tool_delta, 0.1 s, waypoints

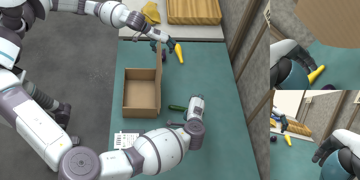R 259 1020 632, 2 87 49, 45 -45 77, 51, tips 21 22 153, 30 93 155, 6 93 155. L 167 1075 1061, 24 97 7, -96 23 17, 64, tips 21 -16 153, 30 -100 155, 6 -101 154. Base. Camera 1168, 0 81 58, 100 0 0

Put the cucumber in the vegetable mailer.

R485511540519497483501t500500500i500501500 L500500500500500500501t500501500i500500500m500500500 B500500500
